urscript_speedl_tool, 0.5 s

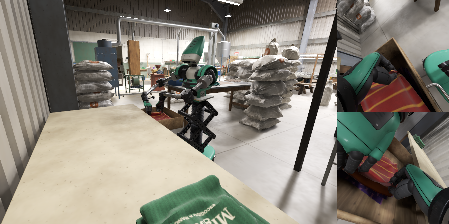R -188 516 1619, 2 98 -21, 47 -20 -86, 1, tips 15 34 123, 21 49 125, 4 51 124, -13 52 122, -29 84 111. L -62 518 1696, 12 99 -11, 48 -15 -87, 0, tips 13 -38 124, 18 -52 126, 4 -51 125, -13 -53 122, -29 -55 111. Base. Camera 1268, 0 29 96, 100 -1 0

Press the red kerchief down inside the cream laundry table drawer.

speedl(in_tool([0.000, -0.007, -0.003, 0.00, 0.00, 0.00]), a=5) # right
rq_move(155) # right
set_thumb([-0.002, -0.034, 0.005]) # right
set_index([-0.001, 0.028, -0.003]) # right
set_middle([-0.001, 0.027, 0.001]) # right
set_ring([0.002, 0.023, -0.002]) # right
set_little([0.001, -0.011, -0.002]) # right
speedl(in_tool([-0.001, -0.006, -0.002, 0.00, 0.00, 0.00]), a=5) # left
rq_move(157) # left
set_thumb([-0.001, 0.039, 0.005]) # left
set_index([-0.001, -0.032, -0.001]) # left
set_middle([0.000, -0.029, 0.000]) # left
set_ring([0.002, -0.023, -0.004]) # left
set_little([0.005, -0.015, -0.003]) # left
set_base([0.000, 0.000, 0.000])
